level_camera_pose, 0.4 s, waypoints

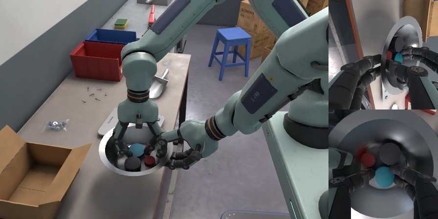R -80 605 563, -6 99 -15, -100 -7 -5, 37, tips 0 -30 175, 15 23 175, -15 36 178. L 4 592 527, -67 73 17, -71 -69 17, 0, tips 0 12 176, 15 -9 177, -15 -8 178. Camera 707, 0 62 78, 100 0 0
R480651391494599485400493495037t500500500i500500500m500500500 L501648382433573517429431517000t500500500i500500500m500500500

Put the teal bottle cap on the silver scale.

R480643392494599485400493498025t500503500i500506502m500491499 L501648382433572517430431517000t500476487i500520490m500519491
